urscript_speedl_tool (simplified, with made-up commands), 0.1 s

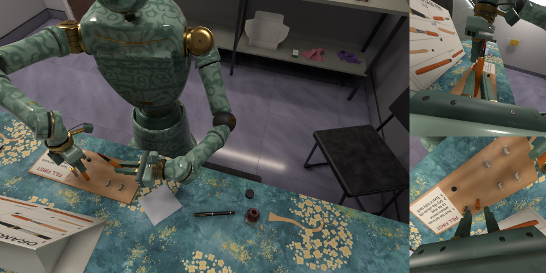R -396 705 417, 1 100 1, 81 0 -58, 28. L -258 698 411, -99 9 9, 10 2 100, 13. Base. Camera 1563, 2 79 61, 100 -3 0

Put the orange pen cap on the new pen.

right: speedl(in_tool([0.001, 0.002, 0.016, 0.00, 0.00, 0.00]), a=5)
right: rq_move(189)
left: speedl(in_tool([0.000, 0.000, 0.000, 0.00, 0.00, 0.00]), a=5)
left: rq_move(254)
set_base([0.000, 0.000, 0.00])
